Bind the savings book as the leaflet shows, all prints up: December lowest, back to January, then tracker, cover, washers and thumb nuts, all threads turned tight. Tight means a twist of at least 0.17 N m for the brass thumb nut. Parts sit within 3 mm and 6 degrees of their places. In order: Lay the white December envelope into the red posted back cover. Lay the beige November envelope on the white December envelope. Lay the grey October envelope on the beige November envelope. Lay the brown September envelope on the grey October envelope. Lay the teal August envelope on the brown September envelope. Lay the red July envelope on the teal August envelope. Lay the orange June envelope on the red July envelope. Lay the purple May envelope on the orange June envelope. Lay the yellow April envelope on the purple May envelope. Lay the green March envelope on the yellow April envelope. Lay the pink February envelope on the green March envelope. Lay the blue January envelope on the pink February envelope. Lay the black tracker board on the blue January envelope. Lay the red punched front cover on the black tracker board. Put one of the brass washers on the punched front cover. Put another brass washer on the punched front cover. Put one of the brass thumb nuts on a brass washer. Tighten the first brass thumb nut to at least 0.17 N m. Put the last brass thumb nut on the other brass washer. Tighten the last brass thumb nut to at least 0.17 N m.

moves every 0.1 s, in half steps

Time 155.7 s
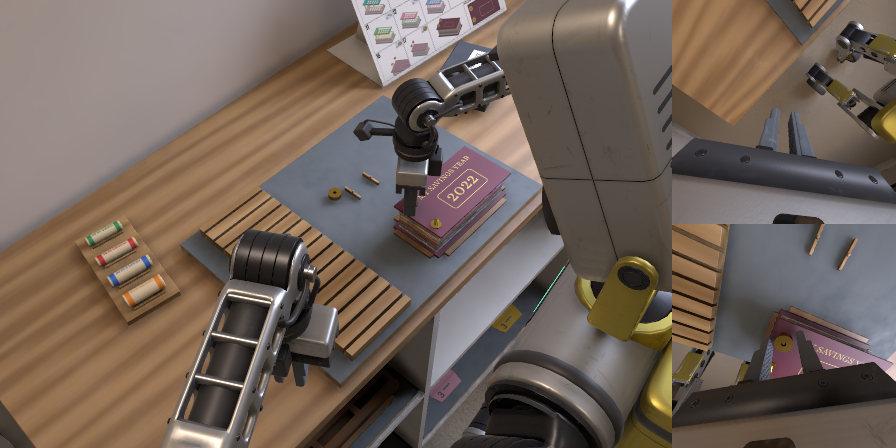C550 R522716439500600500515500599034e590654461 L478678340499600500598500478014e465630269

hold
hold
hold
R500500500500508500500
R500500500500546500500
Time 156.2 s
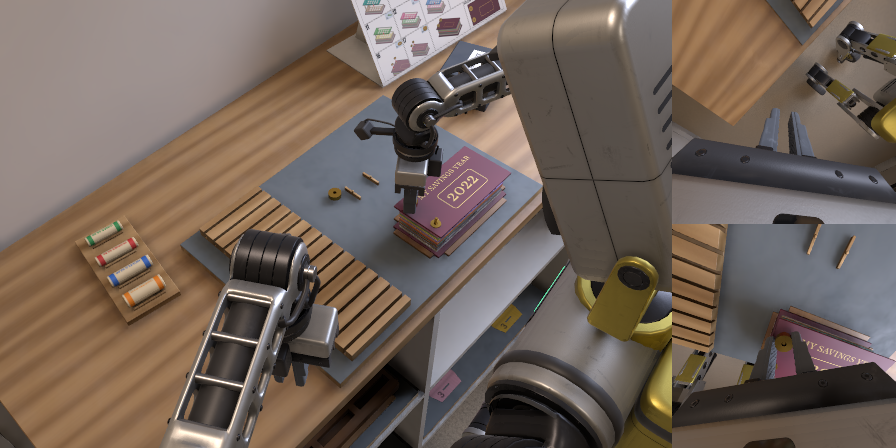C550 R522716439500600500522500598023e590654461 L478678340499600500598500478014e465630269

R500500500500588500500
R500500500498608500500e500498502
R500500500498614502500
R500500500500614502500
R500500500498614500500
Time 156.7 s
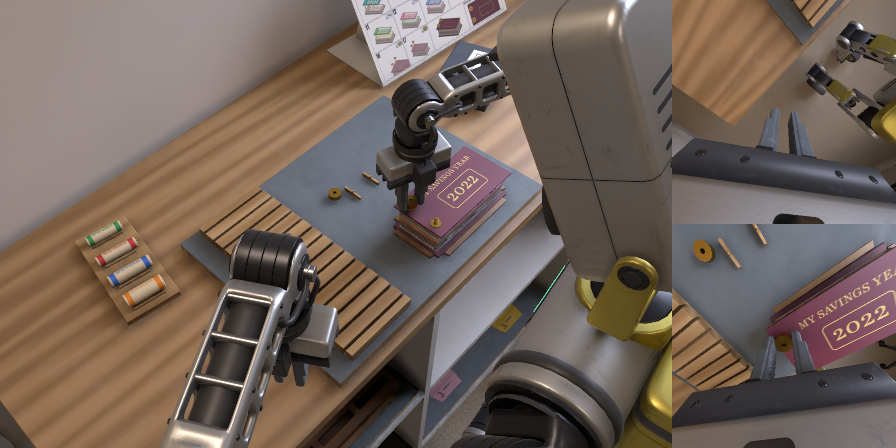C550 R522716439500600501594500533023e590654461 L478678340499600500598500478014e465630269

R500500500498614502500e500500502
R500500500498612502500
R500500500498612502500
R500500500500614500500
R500500500500614500500e500496502
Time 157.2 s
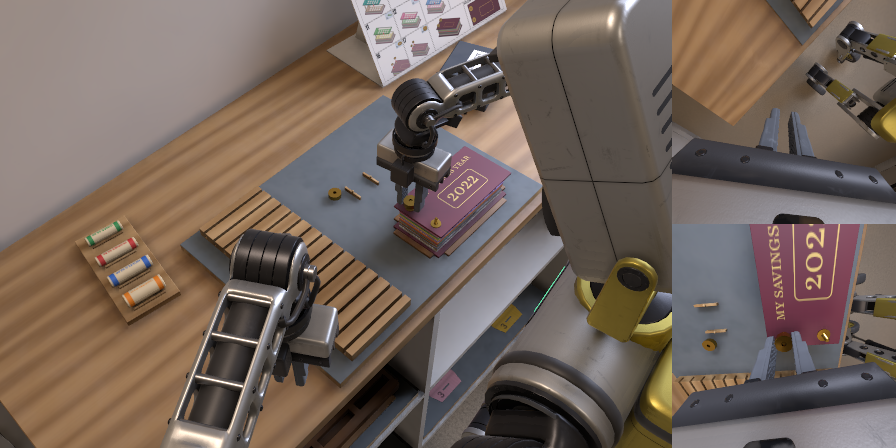C550 R522716439500600500575500434023e590655461 L478678340499600500598500478014e465630269

R500500500498614502500
R500500500498612500500
R500500500498612500500
R500500500498614500500
R500500500498614500500e498496500
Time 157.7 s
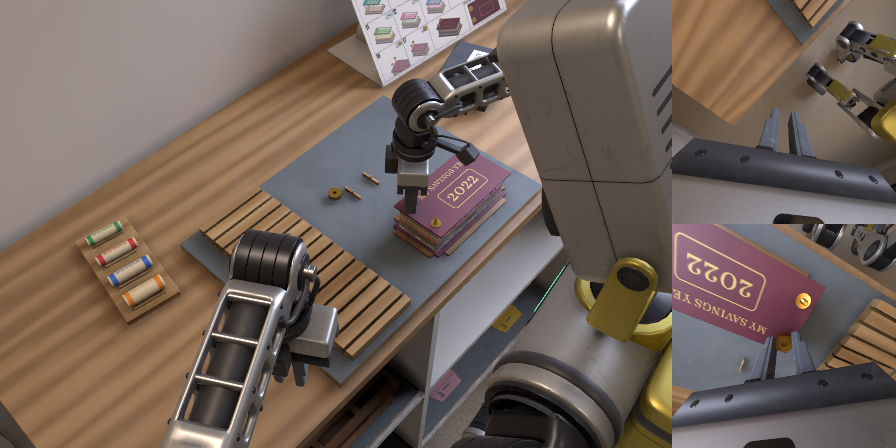C550 R522716439500600500479500402023e590655461 L478678340499600500598500478014e465630269

R500500500498614500500
R500500500498614500500
R500500500498612500500
R500500500498612502500
R500500500498614502500e500496500
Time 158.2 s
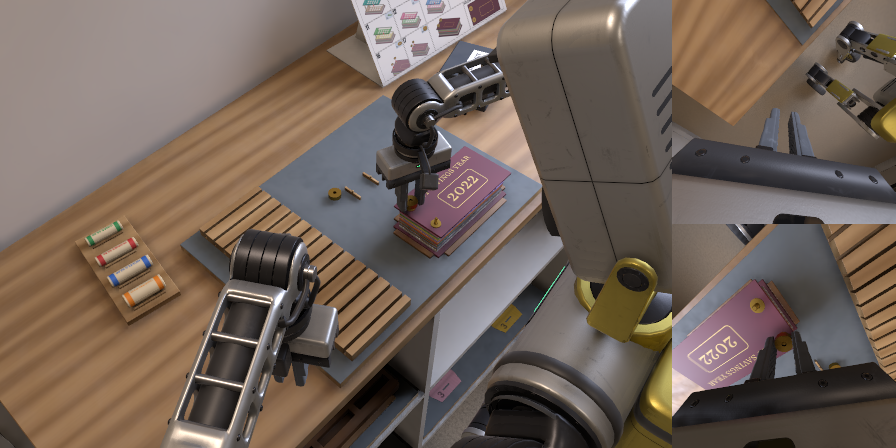C550 R522716439500600500405500470023e590656461 L478678340499600500598500478014e465630269

R500500500498614502500
R500500500498614500500
R500500500498614500500
R500500500500612502500
R500500500500604500500
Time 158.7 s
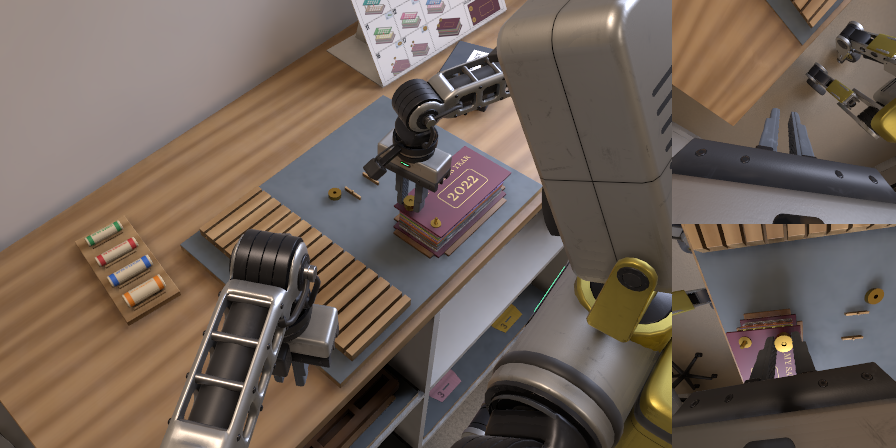C550 R522716439500600501427499568023e590656461 L478678340499600500598500478014e465630269

R500500500498566500500
R500500500500524502500
R500500500500504500500
hold
hold
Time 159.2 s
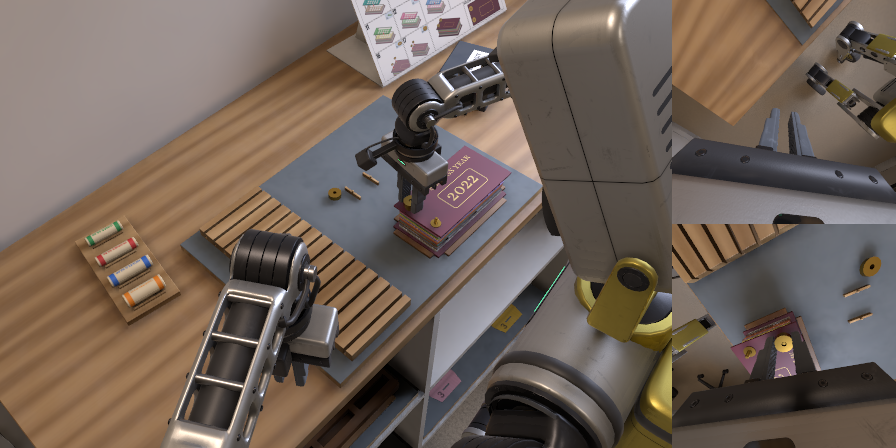C550 R522716439500600500442499581023e590656461 L478678340499600500598500478014e465630269

R500500500500500500512
hold
hold
hold
R500500500500492500500
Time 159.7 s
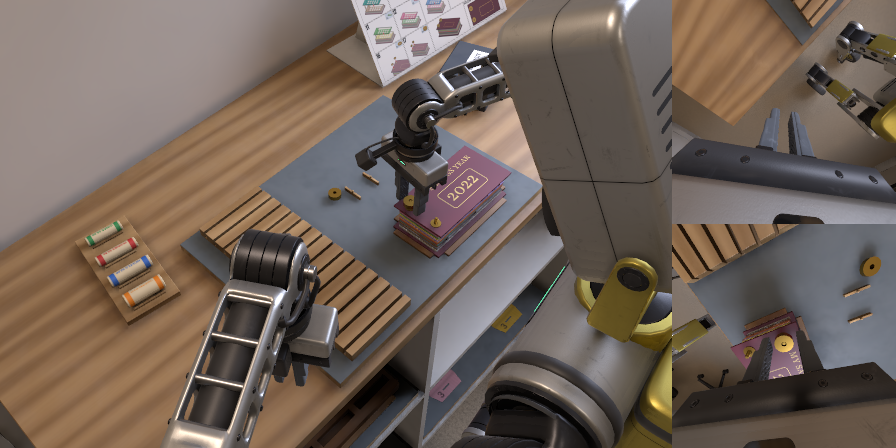C550 R522716439500600500442499581035e590656461 L478678340499600500598500478014e465630269

R500500500500454500500e498490500
R500500500500412500500
R500500500500390500500
R500500500502386500500
R500500500502388500500
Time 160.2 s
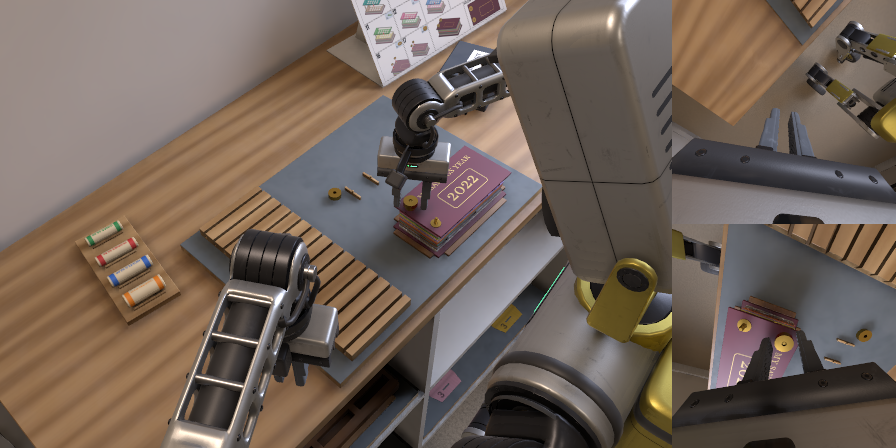C550 R522716439500600501400500508035e590655461 L478678340499600500598500478014e465630269

R500500498500388500500
R500500500500386500500e498492500
R500500500502386500500
R500498500502388500500
R500500500500388500500
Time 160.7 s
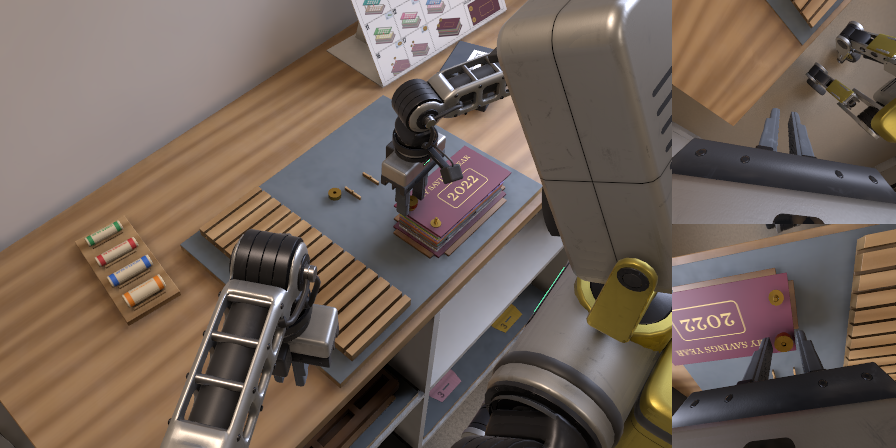C550 R522716439500600501444500417035e590655461 L478678340499600500598501478014e465630269

R500500500500386500500
R500500500500386500500
R500500500502388500500
R500500500502388500500e500494502
R500500500500386500500
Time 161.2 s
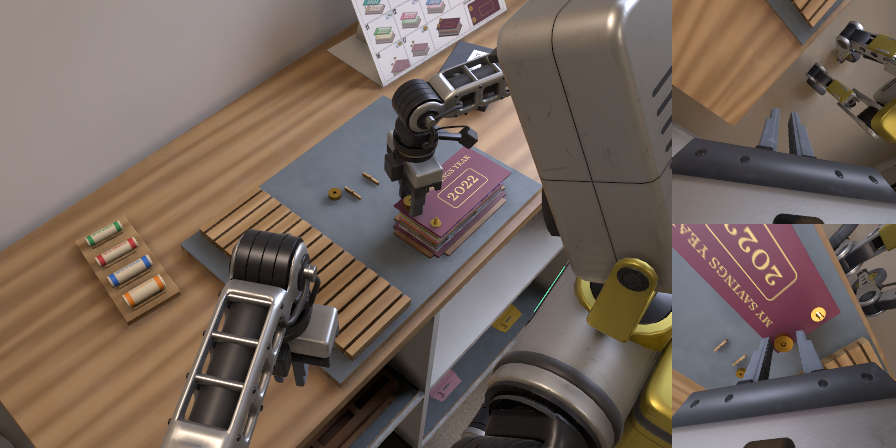C550 R522716439500600501545501411035e590655461 L478678340500600500598500478014e465630269

R500500500500386500500
R500502500500388500500
R500500500502388500500
R500500500502388500500e500494502
R500500500502386500500
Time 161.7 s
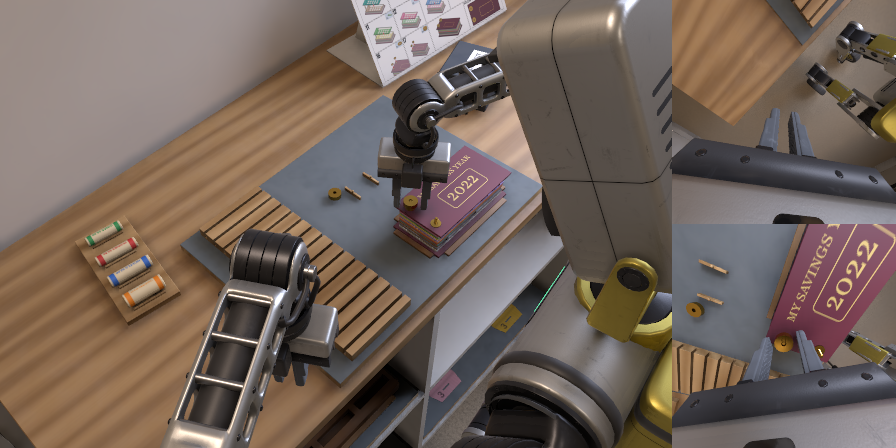C550 R522716439499600501600501495035e590655461 L478678340499600500598501478014e465630269

R500500500500386500500
R500500500500388498500
R500500500502388500500
R500500500502386500500e498494500
R500500500502386500500
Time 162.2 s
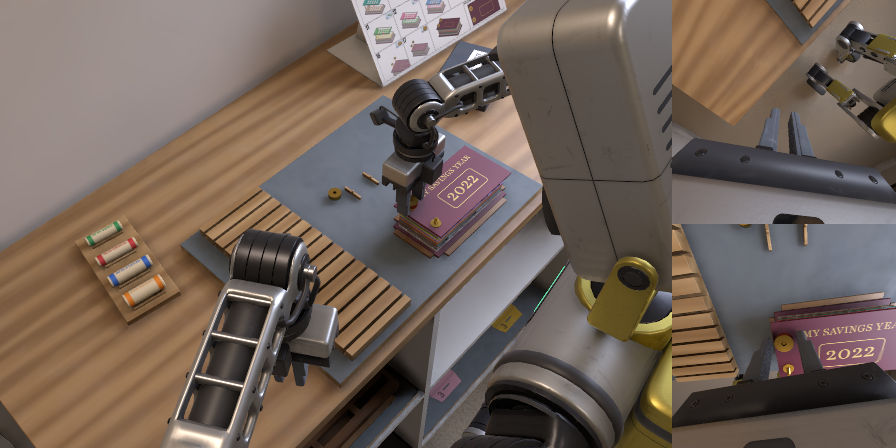C550 R522716439499600501553500585035e590654461 L478678340499600500598501478014e465630269

R500500500500396500500
R500500500500434500500
R500500500
hold
R500500500500500500500
hold
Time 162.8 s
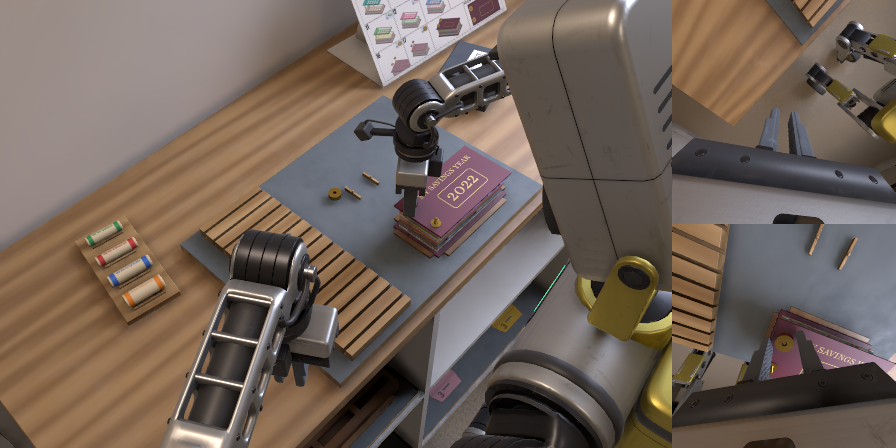C550 R522716439499600500516500599035e590654461 L478678340499600500598500478014e465629269

hold
R500500500500500500466
hold
hold
hold
R500500500500508500500
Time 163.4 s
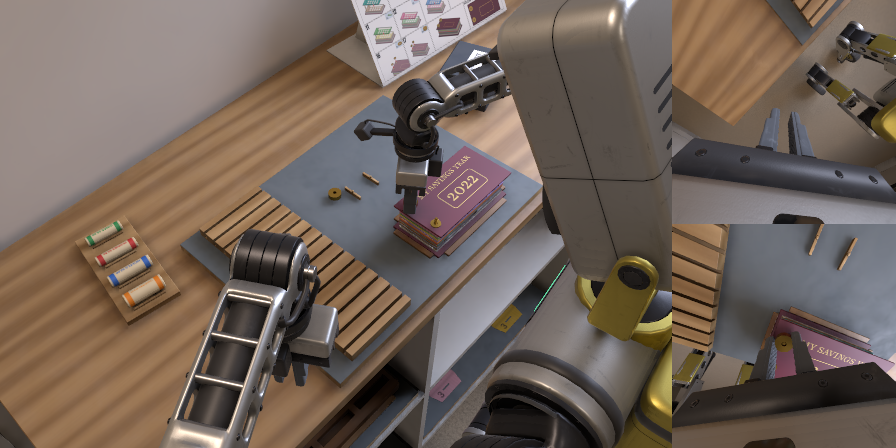C550 R522716439499600500516500599023e590654461 L478678340499600500598500478014e465629269

R500500500500548500500
R500502500500590500500
R500502500498608500500e498498500
R500502500498612500500
R500502500498612500500
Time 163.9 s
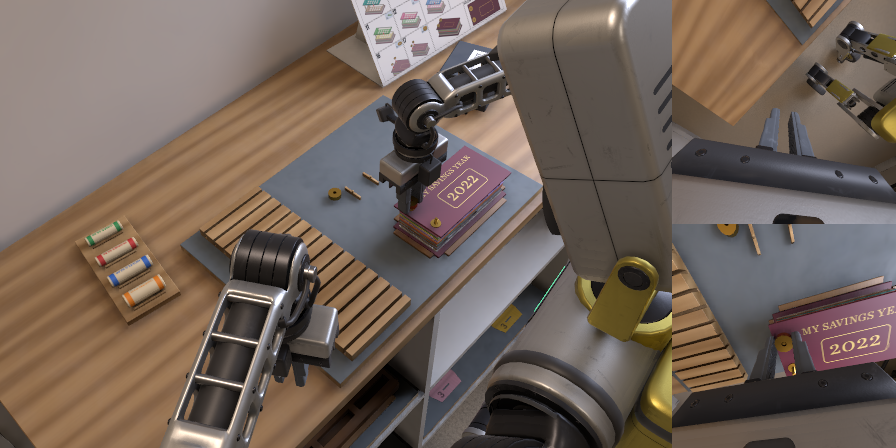C550 R522716439500600501580500560023e590654461 L478678340499600500598500478014e465630269

R500502500498612500500
R500502500498614502500e502500502
R500502500498614502500
R500502500498614502500
R500502500498614502500
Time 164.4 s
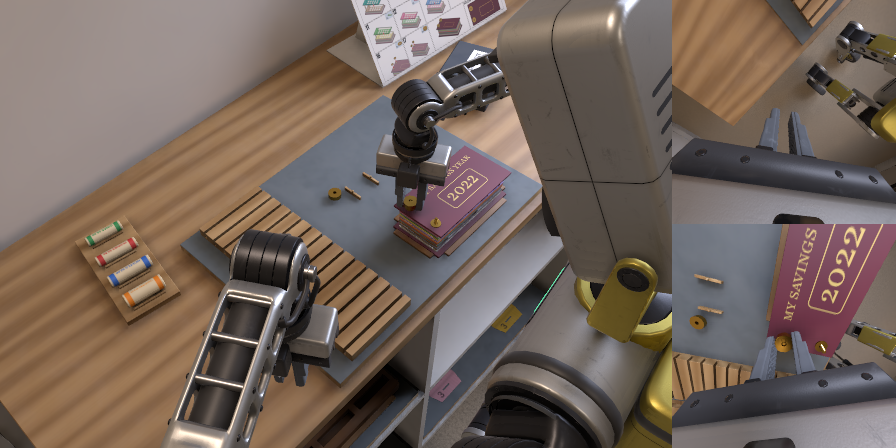C550 R522716439500600501595500470023e590655461 L478678340500600500598500478014e465630269

R500502500498612502500e500500500
R500502500498612502500
R500502500498614500500
R500502500498614500500e498498500
R500502500498612500500
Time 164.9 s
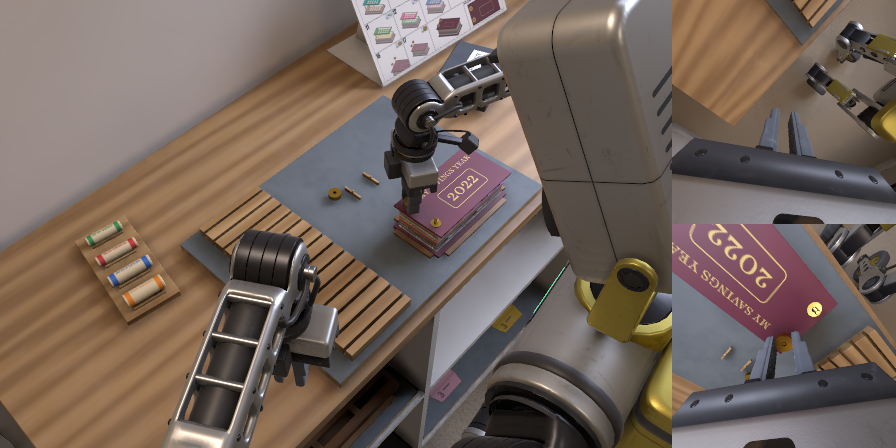C550 R522717439500600501510501401023e590655461 L478678340499600500598500478014e465630269

R500502500498612500500
R500502500498614502500
R500502500498614502500
R500502500498612500500e502496502
R500502500498612500500
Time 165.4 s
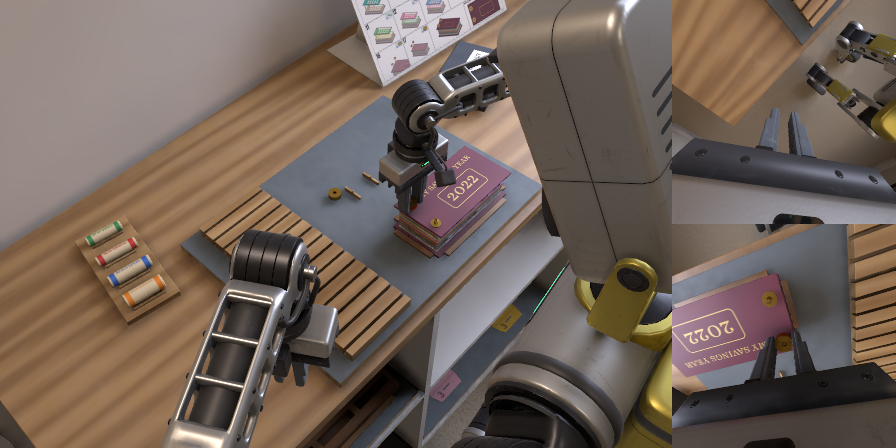C550 R522717439500600501419500442023e590655461 L478678340499600500598501478014e465630269

R500500500498614500500
R500500500498614502500
R500500500498614502500
R500500500498612502500
R500500500498612500500e500500500
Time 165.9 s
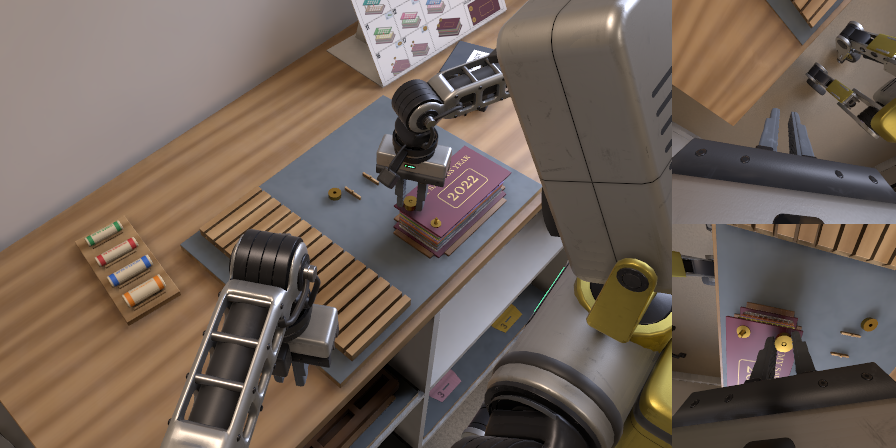C550 R522717439500600500409499542023e590656461 L478678340499600500598500478014e465630269

R500502500498606500500
R500500500500566500500
R500500500500524500500
hold
hold
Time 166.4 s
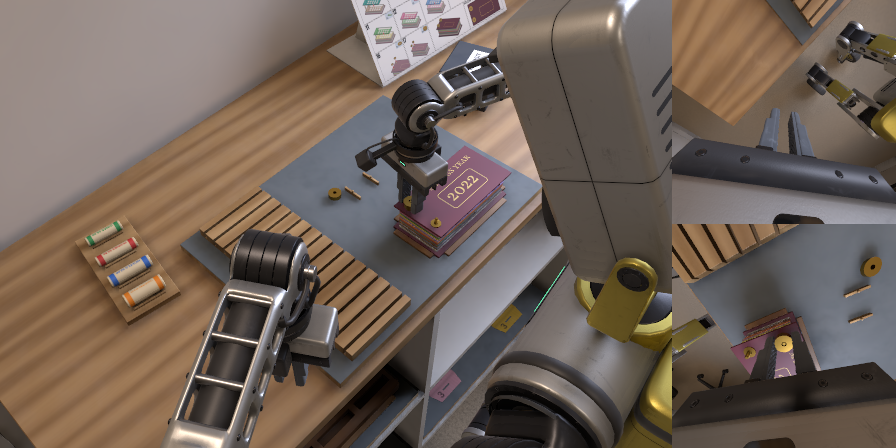C550 R522717439500600501441499581023e590656461 L478678340499600500598500478014e465630269

R500500500500500500512
hold
hold
hold
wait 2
R500500500500492500500
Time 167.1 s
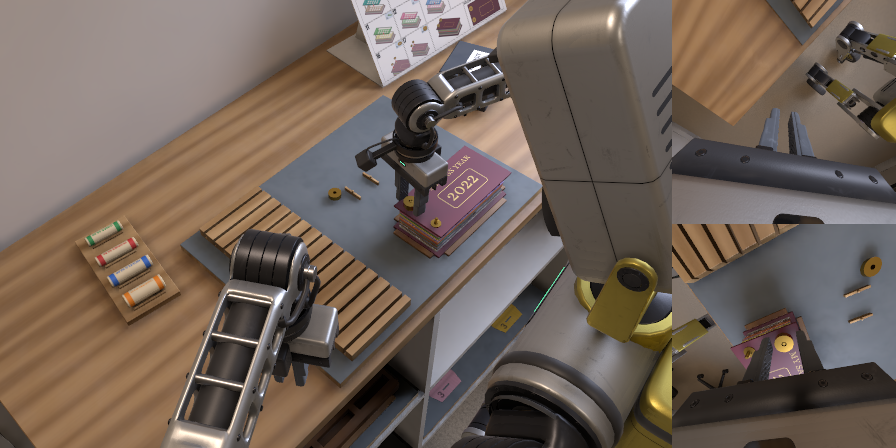C550 R522717439500600501441499581035e590656461 L478678340499600500598500478014e465630269

R500500500500452500500
R500500500500410500500
R500500500500392500500e500496500
R500500500500388500500
R500500500502388500500
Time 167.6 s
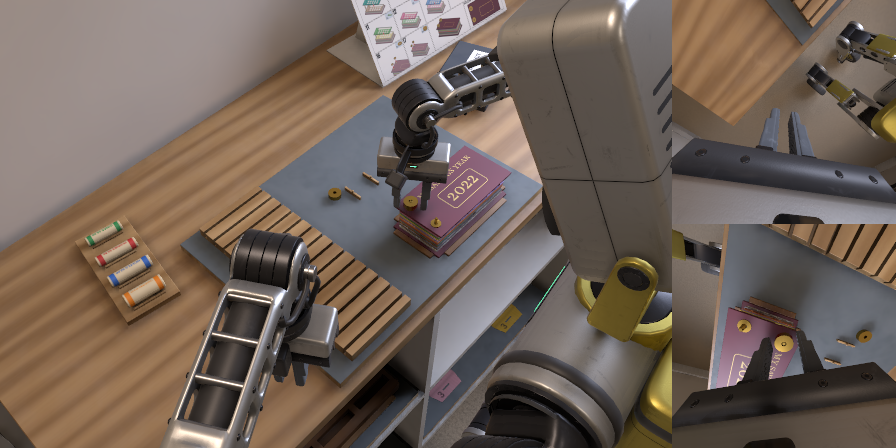C550 R522717439500600500400500508035e590656461 L478678340499600500598501478014e465630269

R500500500502388500500
R500500500500386500500e498492500
R500500500500386500500
R500500500502386500500
R500500500502388500500
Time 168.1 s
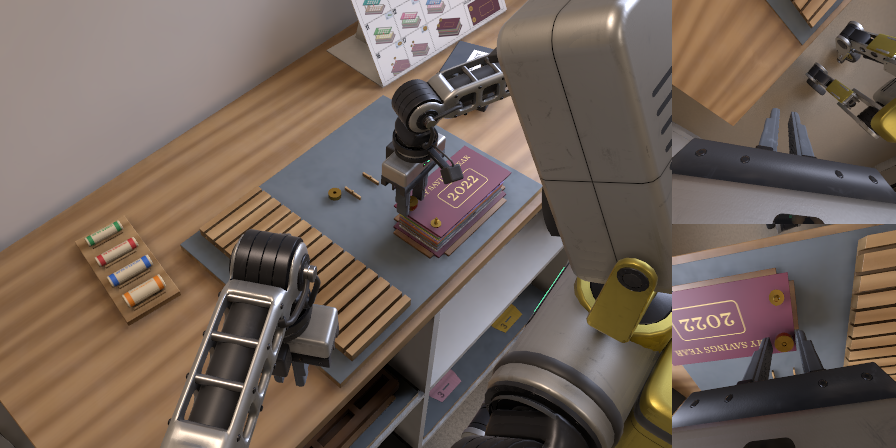C550 R522717439500600501445500417035e590655461 L478678340500600500598500478014e465630269

R500500500500388500500
R500500500500386500500
R500500500500386500500e498494500
R500500500500388500500
R500498500502388500500
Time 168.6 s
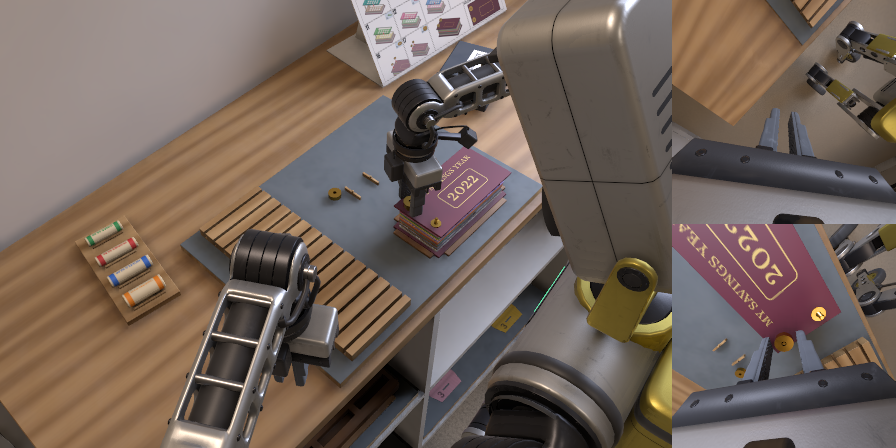C550 R522717439500600500545500411035e590655461 L478678340499600500598501478014e465630269

R500500500502386500500
R500500500500386500500
R500502500500388500500
R500500500500388500500e498496500
R500500500502388500500
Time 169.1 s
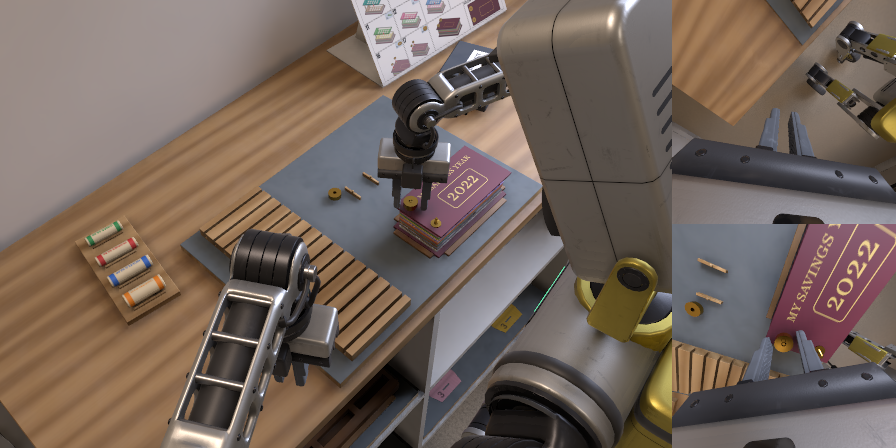C550 R522717439499600500600501495035e590655461 L478678340499600500598500478014e465630269

R500500500502386500500
R500500500500386500500
R500500500500388500500e500496502
R500500500502388500500
R500500500502386500500
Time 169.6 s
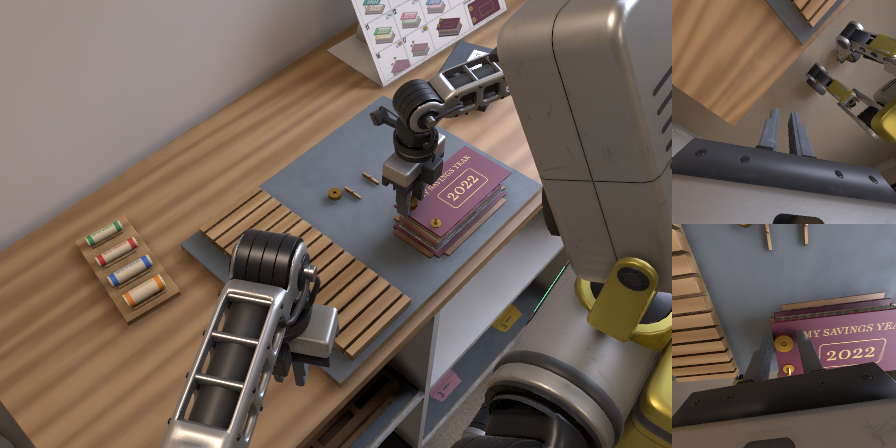C550 R522717439499600500553500585035e590654461 L478678340499600500598501478014e465630269

R500500500502394500500
R500500500500434500500
hold
hold
hold
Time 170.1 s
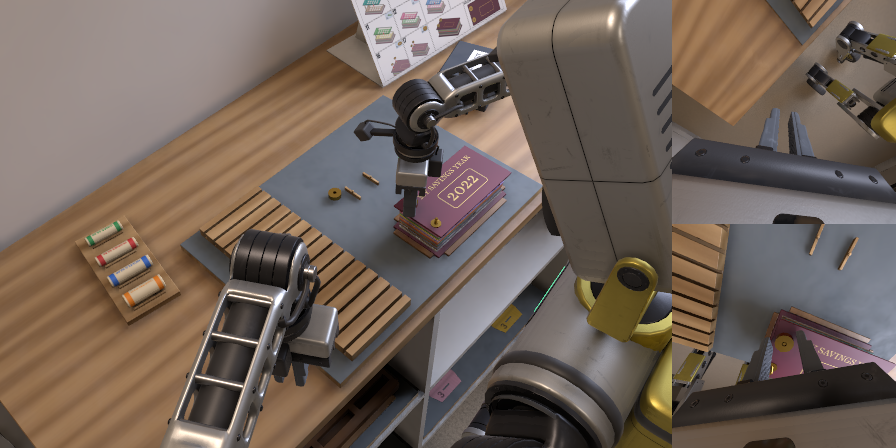C550 R522717439499600500516500599035e590655461 L478678340499600500598500478014e465630269

R500500500502500500466
hold
R500500500
hold
R500500500500526500500
R500500500498570500500e500496502
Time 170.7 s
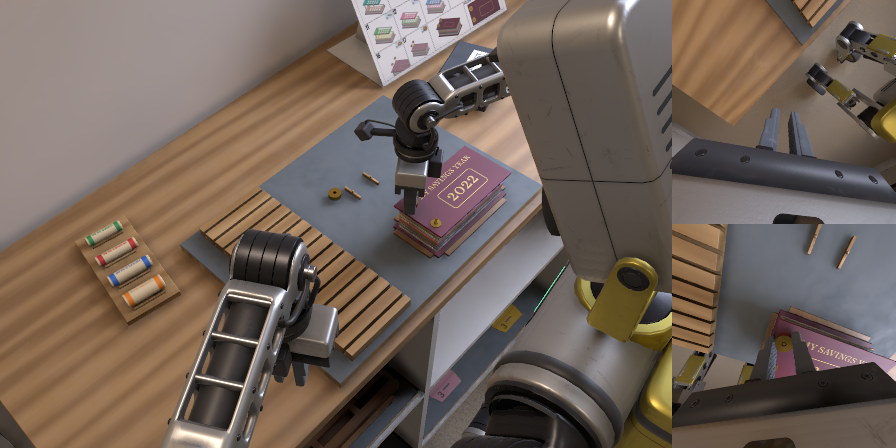C550 R522717439499600501523500597023e590655461 L478678340499600500598500478014e465630269

R500502500498600500500
R500502500498612500500
R500500500498614500500
R500502500498612500500e502498502
R500502500498612502500
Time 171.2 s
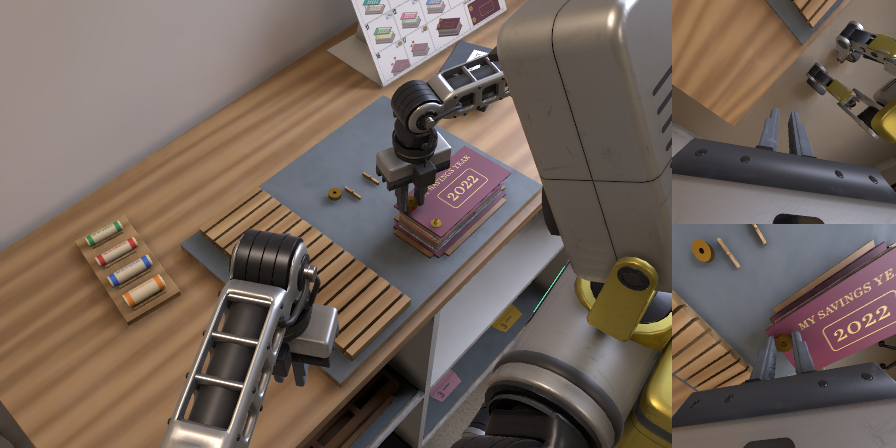C550 R522717439500600501590500543023e590654461 L478678340499600500598501478014e465630269

R500502500498614502500
R500502500498614502500
R500500500498614502500e502498502
R500500500498612502500
R500500500498612502500
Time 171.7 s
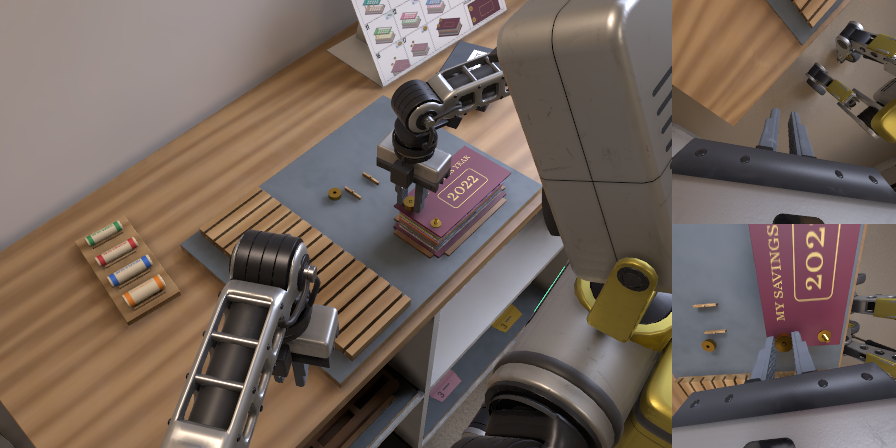C550 R522717439500600500575500434023e590654461 L478678340500600500598500478014e465630269

R500502500498614502500
R500502500500614502500
R500500500500612500500e498498500
R500500500498612500500
R500500500498614500500
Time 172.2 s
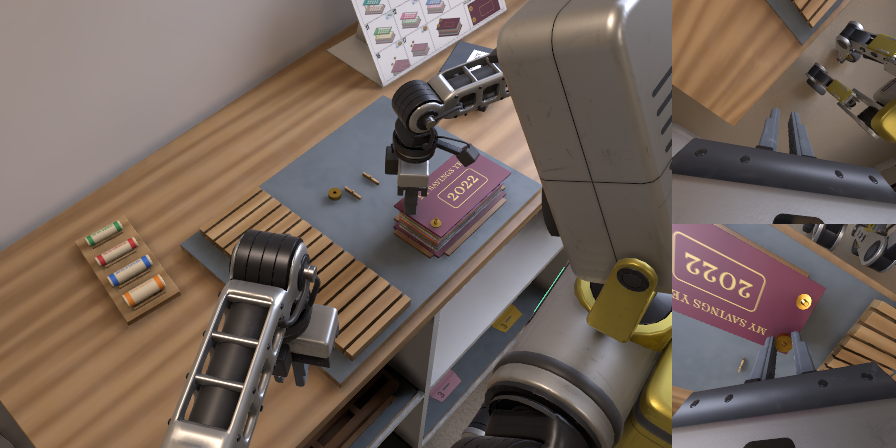C550 R522717439500600501480500402023e590655461 L478678340500600500598500478014e465630269

R500500500498614500500
R500500500498614500500e500500500
R500502500498614502500
R500502500498612502500
R500500500498612502500e500498500
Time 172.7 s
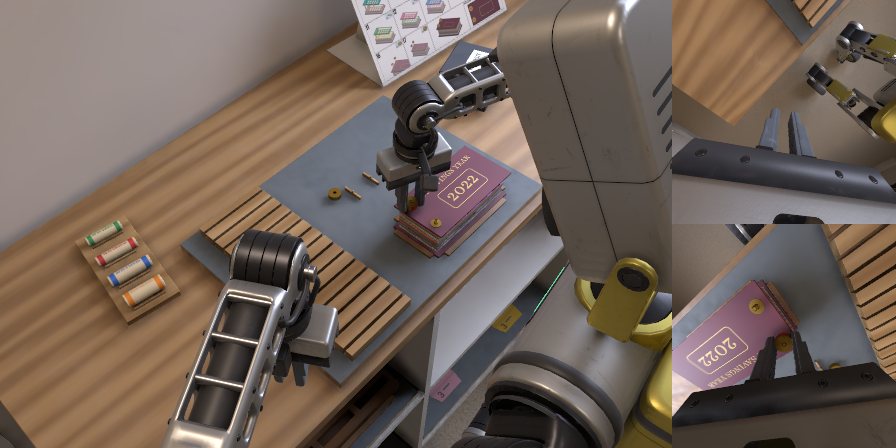C550 R522717439500600501405500470023e590656461 L478678340499600500598501478014e465630269

R500500500498614500500
R500500500498614500500
R500500500498612502500
R500500500498612502500
R500500500498588500500
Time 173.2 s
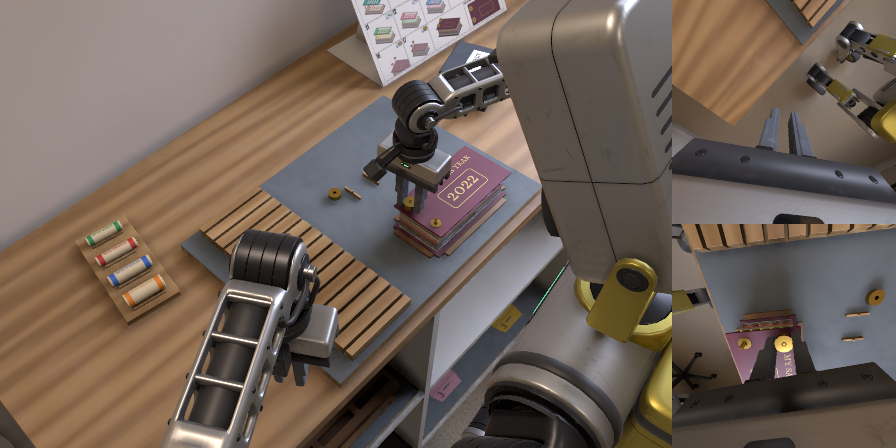C550 R522717439500600500427499568023e590656461 L478678340500600500598500478014e465630269

R500500500500544500500
hold
hold
R500500500500500500512
hold
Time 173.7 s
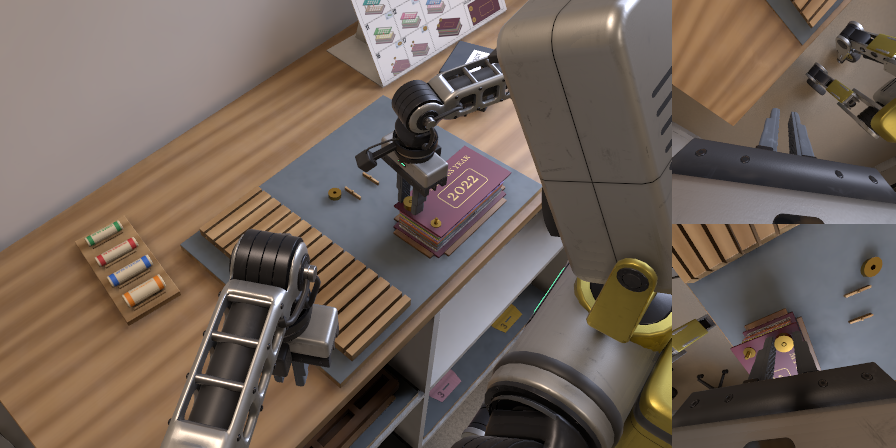C550 R522717439500600500441499581035e590657461 L478678340499600500598501478014e465630269

hold
hold
R500500500500492500500
R500500500500452500500e500494500
R500500500500410500500
